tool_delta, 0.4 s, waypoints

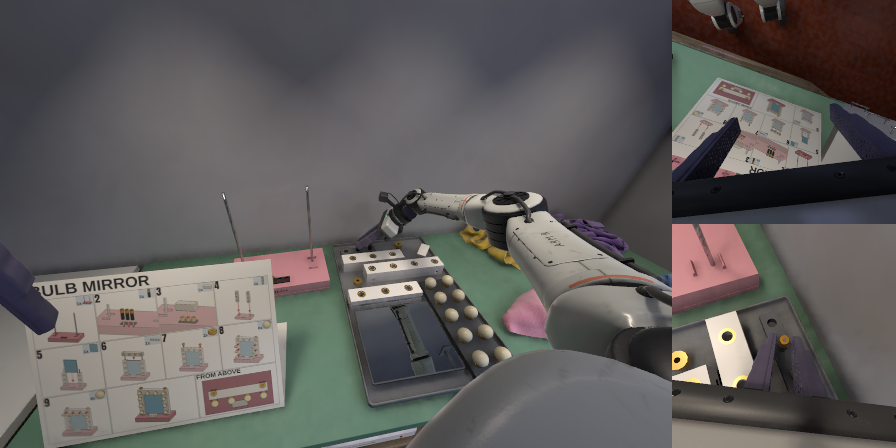R 89 514 666, -60 77 23, 35 -1 94, 22. L -329 189 92, 0 100 0, -80 0 -60, 128. Base. Head -37 33. Camera 568, 0 55 84, 100 0 0

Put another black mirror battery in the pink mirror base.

R508500491500500500478 L500500500 B500500500 E500500
